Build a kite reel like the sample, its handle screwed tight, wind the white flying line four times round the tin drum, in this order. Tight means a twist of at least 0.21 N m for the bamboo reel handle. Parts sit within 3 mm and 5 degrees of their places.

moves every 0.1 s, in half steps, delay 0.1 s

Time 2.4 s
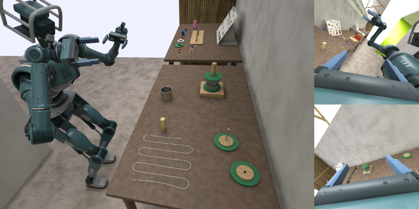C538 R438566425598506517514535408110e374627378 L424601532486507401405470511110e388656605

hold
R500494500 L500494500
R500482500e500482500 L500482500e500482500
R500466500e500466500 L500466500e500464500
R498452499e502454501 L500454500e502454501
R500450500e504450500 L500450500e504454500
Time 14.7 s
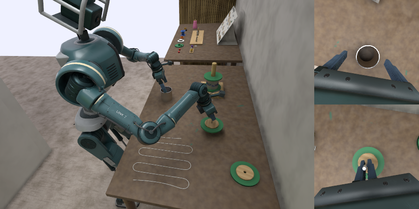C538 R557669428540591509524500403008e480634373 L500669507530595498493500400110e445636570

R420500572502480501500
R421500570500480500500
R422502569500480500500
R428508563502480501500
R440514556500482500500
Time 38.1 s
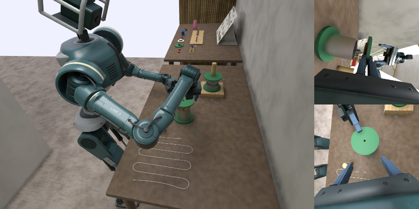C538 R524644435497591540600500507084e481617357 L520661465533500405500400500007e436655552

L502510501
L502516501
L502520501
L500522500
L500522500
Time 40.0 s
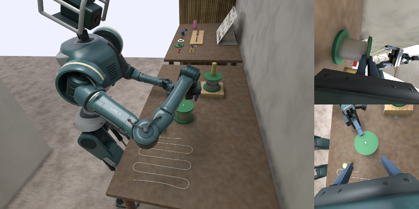C538 R524644435497592540600500506084e481617357 L520670465532499405499400501007e435658547

R472522496487524508496
R467524495485528509500
R466524497485530509496
R466524497485532509500
R467524495486532507496
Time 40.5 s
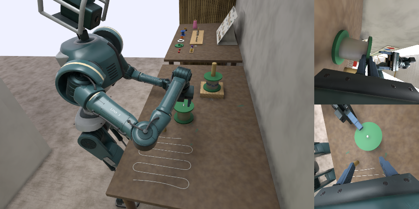C538 R516650435498595530598507482072e480618356 L520670465532499405499400500007e435658547

R466524494484530506500
R466524494484530506496
R466524497485532505500
R466524497485532505496
R466524497485532505500
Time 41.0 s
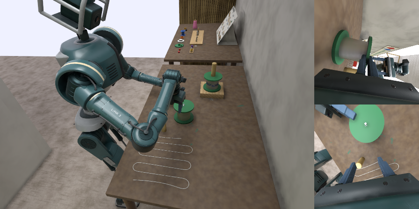C538 R507657433499599516588508453064e479621357 L520670465532499405499400500007e435658547

R467524495486532503497
R467524495486530500500e500508507
R469522497486528500500e507496507
R476516496490524501500e508490505
R484510499494516501500e506490502
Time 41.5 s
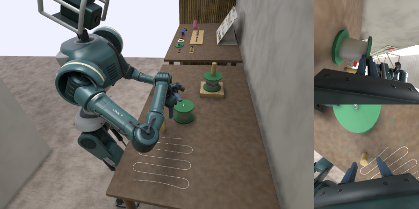C538 R498663432500600503570502429057e480623359 L520670465533499405499400500007e435658547

R491506499497508501500
hold
hold
hold
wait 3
R497508501
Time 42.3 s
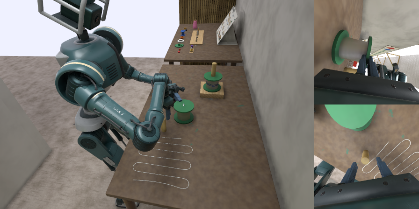C538 R495665432500600500564500423057e480622359 L520670465533499405499400500007e435657547

R494520501
R492538502
R492552502
R494554501
R497548501
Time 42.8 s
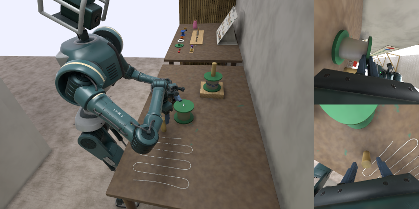C538 R494674433500600500564500423057e478625359 L520670465533499405499400500007e435658547

R500534500
R498520499
hold
hold
R502500501500500500460
